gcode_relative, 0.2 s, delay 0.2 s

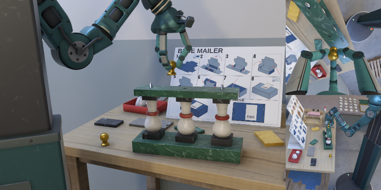R 189 -433 267, -1 -3 -100, 15 99 -3, 24, tips 0 -21 151, 17 10 151, -17 10 151. Base. Camera -714 -151 428, 95 -20 -25, -22 -97 -6

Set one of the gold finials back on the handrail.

G91 G1 X-27.0 Y-38.5 Z-5.2 A-0.4 B-1.2 C-0.6 S8.6
